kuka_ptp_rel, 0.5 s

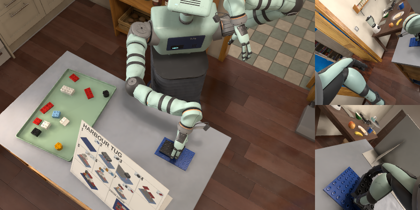R joints 97 33 -58 69 89 -126 129, 683 -109 65, -1 -1 -100, 80 -60 0, 59, tips 13 4 104, 17 75 105, 3 75 105. L joints 158 74 -82 117 165 -141 152, 382 160 334, 0 0 -100, -91 -42 0, 81, tips 13 10 103, 18 -89 104, 3 -90 105. Torso joints 144. Base. Camera 1121 -257 1199, -51 6 -86, 11 99 0

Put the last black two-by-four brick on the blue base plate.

R: PTP_REL {A1 -0.31, A2 -1.44, A3 -0.36, A4 -1.59, A5 -1.74, A6 1.64, A7 -0.94}
R: GRIP(44.0)
L: PTP_REL {A1 -0.02, A2 0.05, A3 0.01, A4 0.02, A5 -0.01, A6 0.00, A7 -0.02}
